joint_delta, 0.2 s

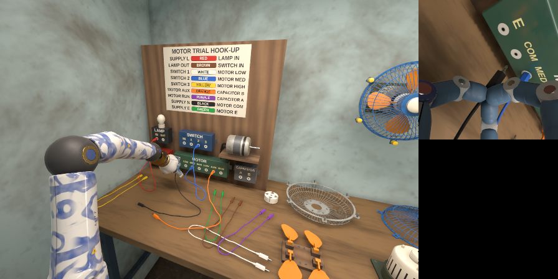R joints -53 21 -41 101 0 17 80, 655 145 87, 73 0 -68, 34 -87 36, 1, tips 0 -10 132, 5 3 130, -8 6 133. Torso joints 326. Base. Camera -66 -306 547, 88 35 -33, 37 -93 2

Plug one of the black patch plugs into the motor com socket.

R518540505472512489508499t500506496i495497497m508494494 B500500500
